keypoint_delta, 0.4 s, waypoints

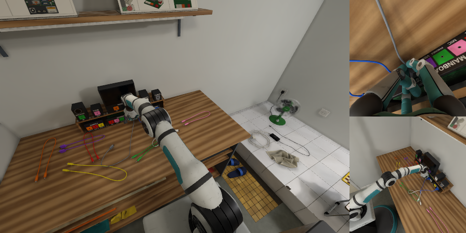R -329 741 775, -14 94 30, -39 -33 86, 25, tips 0 28 100, 8 -4 146, 14 9 150, -14 9 149, -9 -4 146. Base. Camera 783, 0 68 73, 100 0 0

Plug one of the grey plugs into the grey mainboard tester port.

R497499504493495514504505489i495508496m487500497r512501497l506508495 B500500500
